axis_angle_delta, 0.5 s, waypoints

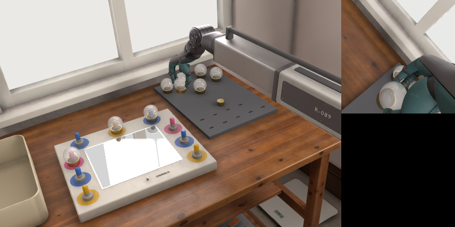R 843 -204 878, 0 0 -100, 99 -13 0, 44, tips 15 16 122, 24 74 123, 6 74 123, -8 28 66, -16 30 57. Base. Camera 13 777 1566, 57 -62 -54, -77 -63 -10

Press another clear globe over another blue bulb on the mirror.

position: -0.6 10.9 4.7; rotation: 0.03 0.05 1.00 4.4; gripper: 2.9; thumb: 0.2 2.2 -0.5; index: -0.1 -1.1 -0.1; middle: 0.0 -1.2 -0.3; ring: 0.0 0.1 -0.3; little: 0.0 0.0 0.0
base: 0.0 0.0 0.0
